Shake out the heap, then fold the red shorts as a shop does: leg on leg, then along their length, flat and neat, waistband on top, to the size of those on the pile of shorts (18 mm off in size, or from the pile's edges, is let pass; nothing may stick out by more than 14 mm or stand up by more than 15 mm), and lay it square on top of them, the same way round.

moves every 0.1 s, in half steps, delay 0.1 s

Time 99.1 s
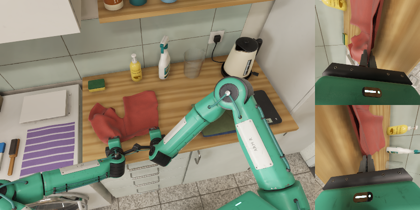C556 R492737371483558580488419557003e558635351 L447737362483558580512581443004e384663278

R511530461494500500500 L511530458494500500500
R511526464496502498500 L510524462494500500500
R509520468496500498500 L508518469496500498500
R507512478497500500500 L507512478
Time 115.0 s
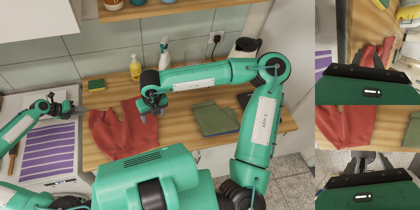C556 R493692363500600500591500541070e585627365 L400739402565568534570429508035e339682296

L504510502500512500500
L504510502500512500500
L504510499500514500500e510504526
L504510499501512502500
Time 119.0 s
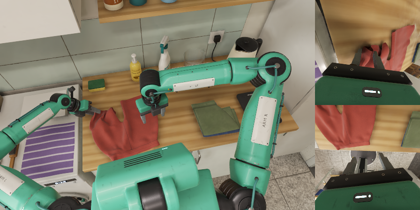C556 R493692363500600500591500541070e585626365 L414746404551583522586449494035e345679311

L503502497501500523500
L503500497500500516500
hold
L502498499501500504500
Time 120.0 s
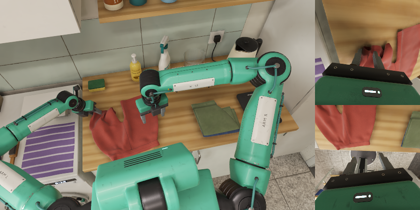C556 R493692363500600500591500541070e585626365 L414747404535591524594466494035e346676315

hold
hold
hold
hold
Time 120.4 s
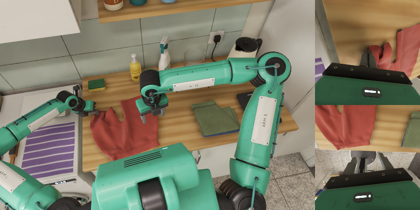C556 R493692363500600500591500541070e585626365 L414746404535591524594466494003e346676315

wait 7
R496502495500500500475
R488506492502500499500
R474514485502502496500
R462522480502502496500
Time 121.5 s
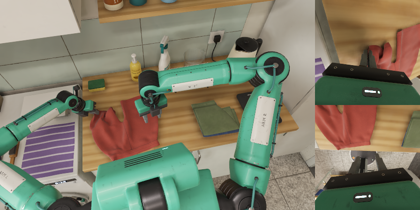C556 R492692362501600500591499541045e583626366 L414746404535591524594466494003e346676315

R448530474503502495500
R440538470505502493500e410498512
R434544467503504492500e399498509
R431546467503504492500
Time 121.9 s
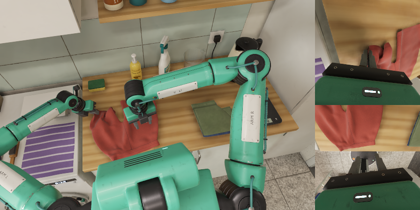C556 R481699358506600502592494539045e568626368 L414746404535591524594466494003e346676315

R434546467505504493500
R436548469505502493500
R438550469503502492500
R438552469505502490500
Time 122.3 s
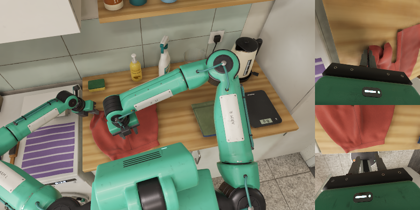C556 R469707352511599504592488536045e547627369 L414746404535591524594466494003e346675315

R438554469505500490500e396524481
R441556469506500489500
R444558472506500489500
R448556474505500490500
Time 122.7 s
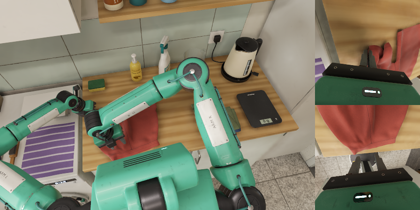C556 R454721345520598508591478535045e525632366 L414746404535591524594466494003e346676315

R456548477503500492500
R466540482503500492500e443546486
R478526487e465546496
R488516492502500499500e480538501
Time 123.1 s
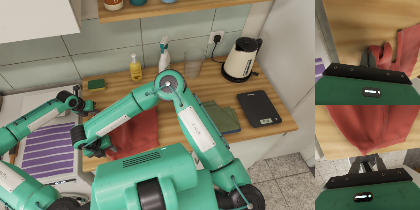C556 R444731341528596510589470534045e509641361 L414746404535591524594466494003e346676315

R496506495e491522502
hold
hold
hold
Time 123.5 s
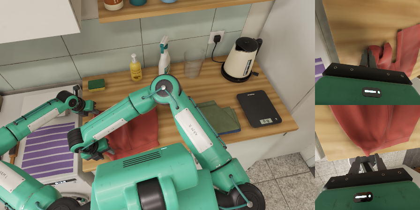C556 R442734340529595511589469534045e507645362 L414746404535591524594466494003e346676315

R502520496497490508489
R502542496492482518500
R502552496490478522500
R502546496490480519500
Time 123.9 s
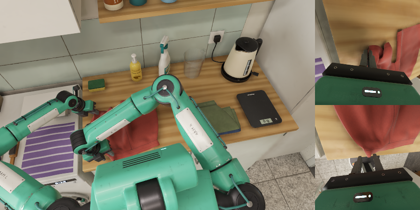C556 R441738340522597510588476540034e509648364 L414746404535591524594466494003e346676315

R502528496495488512500
hold
hold
hold
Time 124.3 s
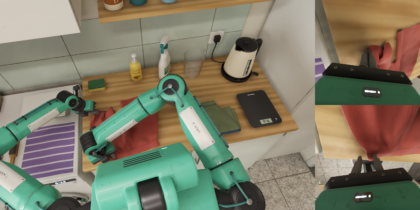C556 R441745339512599507586486549034e513652367 L414746404535591524594466494003e346676315

hold
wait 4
R502500499
R503504500
R503506500
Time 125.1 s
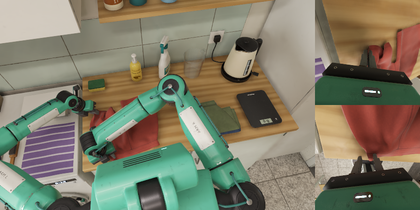C556 R441745339512599507586486549034e513652367 L414746404535591524594466494003e346676315

R504506499
R503508497
R503508497
R503508497
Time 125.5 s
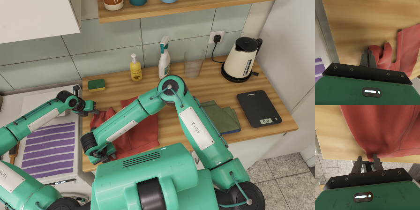C556 R442747339512599507586486549034e513653367 L414746404535591524594466494003e346676315

R504506499
R504506499
R503506500
R503508500
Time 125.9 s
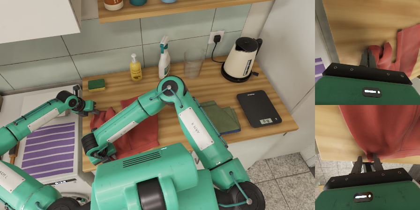C556 R442748339512599507586486549034e513654367 L414746404535591524594466494003e346676315

R504508499
R502498499
hold
hold
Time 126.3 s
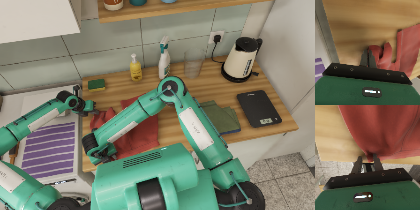C556 R442749340512599507586486549034e513655368 L414746404535591524594466494003e346676315

hold
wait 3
R504500499495500507500
R506502500491498514500
R506504500489498518500
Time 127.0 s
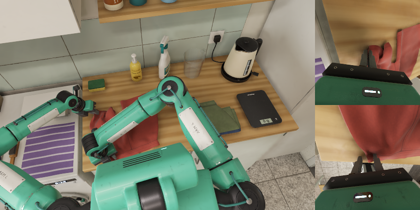C556 R442749339511599506586488549034e514655368 L414746404535591524594466494003e346676315

R506504500490500519500
R504504499493500514500
R503504497497500505500
hold
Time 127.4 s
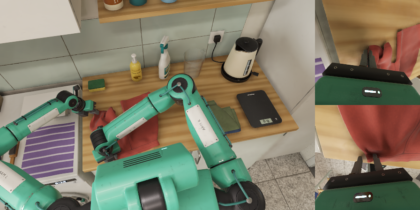C556 R442749340499600500586501551033e522657372 L414746404535591524594466494003e346676315

hold
R503504497
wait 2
R503504497498500501466
R503502497
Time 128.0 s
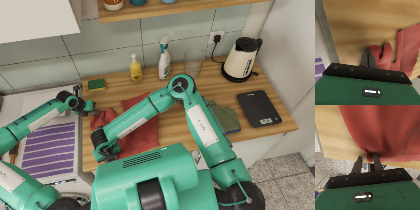C556 R442749340499600499586502551034e522657372 L414746404535591524594466494003e346676315

hold
hold
hold
R502502499
hold
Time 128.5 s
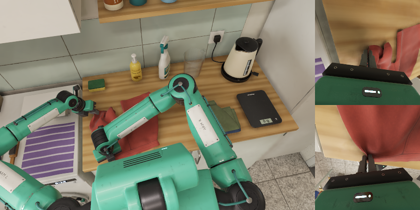C556 R443749340498600499586502551006e523658372 L414746404535591524594466494003e346676315

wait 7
R502498499502500499500 L499492498500498500500
R502492499502502496500 L497484500500496497500
R503484497505502493500 L494470500500494494500
R506476498505502490500 L492458499501490492500
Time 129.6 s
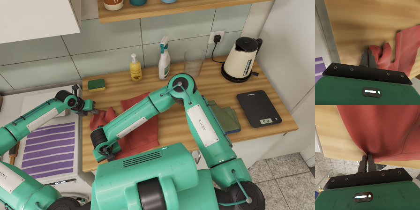C556 R443748340500600499587500550006e522657372 L413745405536590524593464495003e346675314

R510466499508504488500 L493444501501486489500
R513462502508504485500 L494436502501484486500
R515458502510504484500 L497432503500482484500
R518458503510504481500 L498432504501482486500
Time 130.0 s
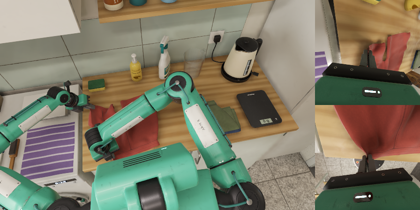C556 R444741340509599505587490548006e519652370 L411733405541587529590456505003e344673310

R520458504510506484500e488480489 L502432506501482489500e496480490
R522458504508506485500e490468485 L508434506501482492500e500476497
R529460506508506485500 L518434508500480497500
R531460508507504486500 L525438507500480500500
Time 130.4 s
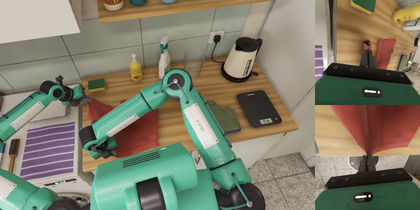C556 R448733342521597511587476543006e517645367 L412719407543583535585450517003e342670307

R531466508505504488500 L529448509500482500500
R528472508504504489500 L526458509500486500500
R521480506 L519470507500490500500
R513488502502502496500 L513480502500494500500
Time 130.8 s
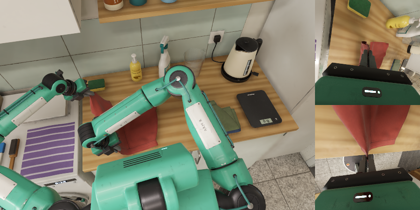C556 R454726344530595513586467540006e518639365 L417709409538584539582450527003e344665310

R507494499 L508490501
hold
hold
hold
hold
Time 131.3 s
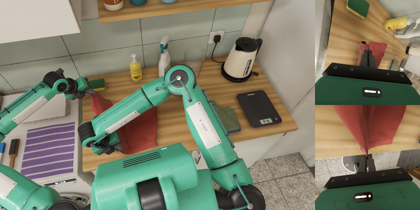C556 R455725344531594514586466539006e518638365 L418708409538584540582450528003e345664311

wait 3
R499500496 L497500497502498499500
R496504495 L492504494
R491508492 L482512489
R485512489 L475520487502500496500
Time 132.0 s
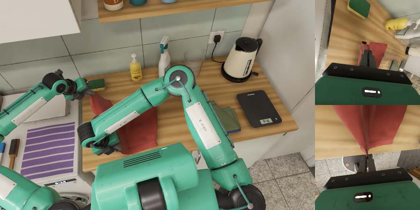C556 R454726344531594514586466539006e518638365 L417709409538583541581449528003e344665310

R478518487 L468530485503498495500
R475522487 L463538482503498495500
R478524487 L463544482503498495500
R481526487 L464546483502498493500
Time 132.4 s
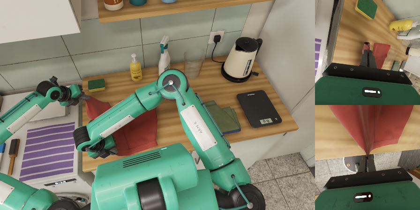C556 R449730342531594514586466539006e513641364 L409716406541581542579446528003e341669303

R484528490 L470548484502498493500e491516468
R485528492e483536502 L473550487502498493500e492512473
R486528491500500503500e488550508 L475554487503496495500
R488530492498500504500e491550508 L477558488502496493500
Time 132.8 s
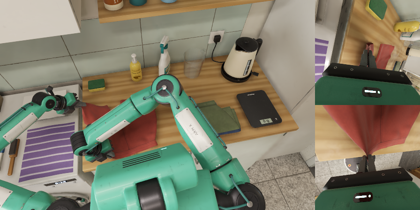C556 R445736340531594514586466539006e508646363 L403726403544578544576442528003e339672296

R491532492e494552508 L481556490503496492500
R492532494500500503500e498556510 L484556490
R495526494500500503500e498544507 L488550492502498496500
R497520497 L492540494502498496500
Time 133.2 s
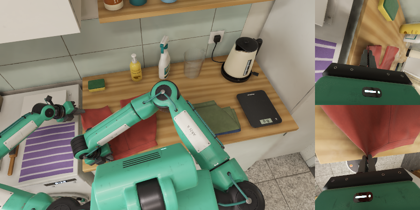C556 R442743339529595513586468539006e507657365 L398740401547575546573437529003e337676292

R500514497498500501500 L496526495503498497500
R503510497 L499516496
hold
L502500499
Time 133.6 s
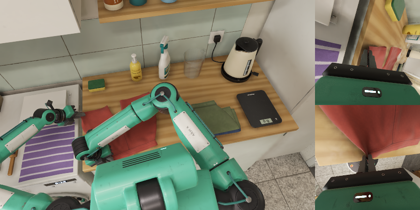C556 R442746339528595512587469539006e507661365 L397745400548574548571436529003e337678292

hold
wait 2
R502496499500500503500 L503490500
R502490499 L504482499498500504500
R504482499498500504500 L504468499497498508500
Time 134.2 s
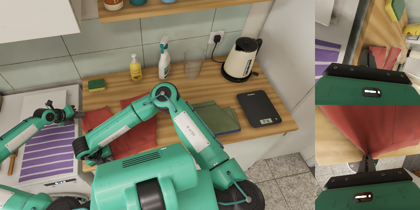C556 R442746339527595512587470539006e507661365 L397745401547574547571436529003e337678292

R506476498497500508500 L508456501496498511500
R508472501495500512500 L513442502493500514500
R513468502495502512500 L520436504492500518500
R514464504493502514500 L524432506491498521500
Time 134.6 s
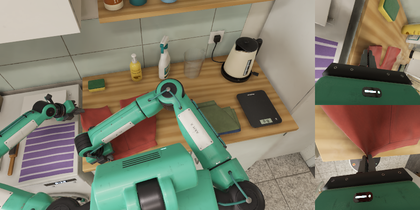C556 R443741339521597510589477540006e511658367 L399735401541580545576444531003e338675293

R515464505493500514500 L528434508491498521500e513468539
R519466507493500514500 L533434511493500519500e518466551
R523468509495500512500 L539438514493500519500e522464555
R528470510495500512500 L546442516491500521500e528466566
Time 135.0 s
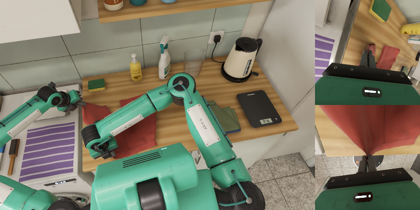C556 R446734341512599505591487540006e521656372 L404722403528587540583457535003e340669301

R530472511494500511500 L550444518491500521500e533464569
R530472511492500512500 L554450519492500518500
R533478511493500514500 L557456520492500518500
R533478514495500512500 L561458521492500518500
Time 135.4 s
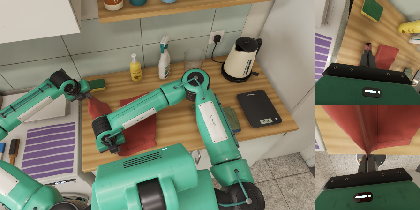C556 R451729343504600501591496540006e533655375 L413712407517592535588469537003e347661314

R536480514495500512500 L564462521493500519500
R537484515495500512500 L565468523493500519500
R539488514495500512500 L565476523493500519500
R539492514494500511500 L566484524493500519500e572468570
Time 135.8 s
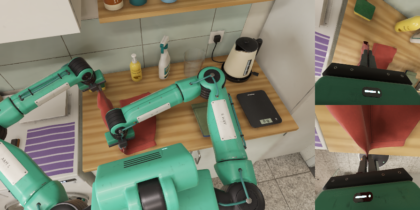C556 R458725346494600497591506540006e547655378 L426705412505595530591483538003e358654330

R539494514494500511500 L568490526494500518500e578470568
R539496517495500512500 L569494525493500517500e579478564
R540496516495500512500 L569496525492500518500e586484563
R540496516495500512500 L569494525493500519500e591484559
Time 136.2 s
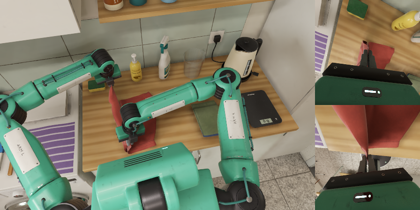C556 R466724349486599493590516540006e562658379 L440703418492597525592497539003e374648343

R540498516495500512500 L569498525494500518500e594486553
R539502514495500512500 L569506525494500518500
R537506515495500512500 L568512526493500517500
R537510515495500512500 L566520524492502518500
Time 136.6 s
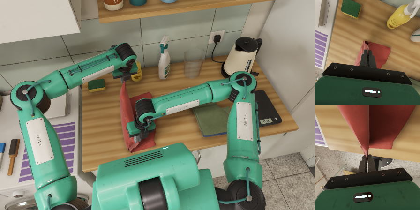C556 R475724353475596489588527539006e577662378 L456703424478596519591513539003e393645354

R537514515495500512500e566528485 L562528523493500519500
R533516514495500512500e562528483 L561534521493500519500
R532518512495500512500e558530481 L558534521494500518500
R530520511495500512500 L554540519494502518500
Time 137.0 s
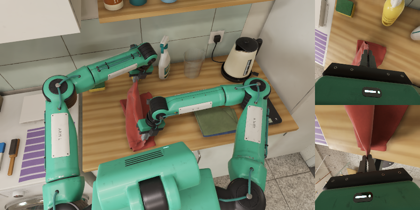C556 R482727356468594486586535537006e591668375 L468708429467593514589526537003e414647362

R529522512493500514500 L551544519493500519500
R525526510493498514500 L547550517493500519500
R523528509495498512500 L543554516493500519500
R519528507495500512500 L535558512493502519500
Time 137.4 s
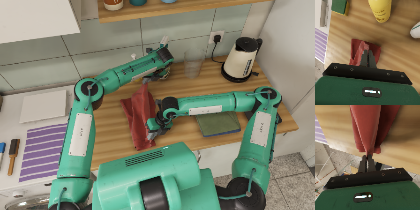C556 R488732359459589482582545536006e602675370 L479718433454589509584540536003e436655366

R515528505495500512500 L528558510494502518500
R511526504495500510500 L521550509495500515500
R507522502497500508500 L514542504495500512500
R503516500497500505500 L507528499498500510500
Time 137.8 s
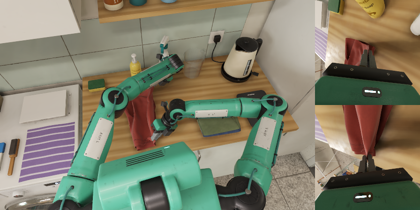C556 R492738361451584478577554534005e610682366 L486730436443582504579552533003e455667365

R500508500498500504500 L502516499500500506500
R499504498 L499506498
hold
hold
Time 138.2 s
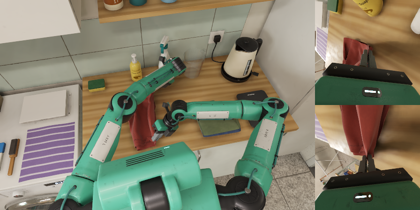C556 R492741361448582477575557533005e612685364 L487735437439580503576557532003e463673363

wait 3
R496498498 L495498494
L492498494
R495498497
R497498497
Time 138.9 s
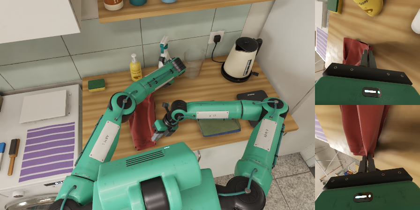C556 R492741361448582477575557533005e612685364 L487735437440580503576557532003e462673364

hold
hold
hold
hold
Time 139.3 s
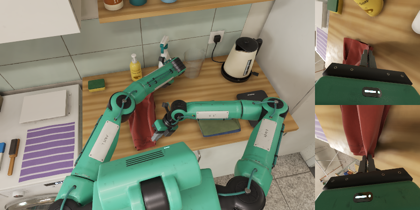C556 R492740361448582477575557533005e612685364 L486735437440580503576557532003e462673364

R496496495 L493490495
R493490495498500501500 L491482492500502503500
R489482494498500504500e497502500 L484466490e491476502
R485476492498500507500e497494503 L478452490498500504500
R480468489498500507500 L470438487500500506500
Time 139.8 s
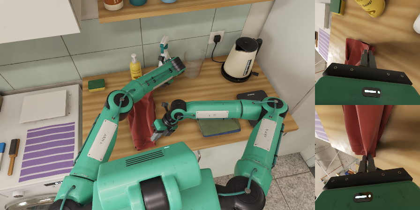C556 R491739361447582476575558533005e611685364 L485732436438579503575558531003e459669364

R477464488497500508500 L462432480498502507500
R473464487495500510500 L453430480498502507500
R471468485495500510500 L449438478499500508500e455452500
R468472485495500510500 L448448477499500508500
